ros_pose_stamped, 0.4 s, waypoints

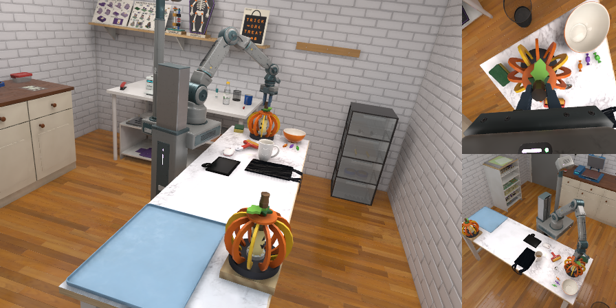R 519 -259 232, 1 0 -100, -20 -98 0, 26. Base. Camera -1507 -1006 738, 84 40 -38, 47 -88 11
pose: {position: {x: 0.5190, y: -0.2588, z: 0.2319}, orientation: {x: 0.995, y: -0.099, z: 0.003, w: 0.001}}
gripper: {position: 0.0264}
base: {forward: 0.0000, left: 0.0000, turn_left: 0.000}

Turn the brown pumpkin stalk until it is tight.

pose: {position: {x: 0.5183, y: -0.2582, z: 0.2338}, orientation: {x: 0.988, y: -0.151, z: 0.003, w: 0.001}}
gripper: {position: 0.0004}
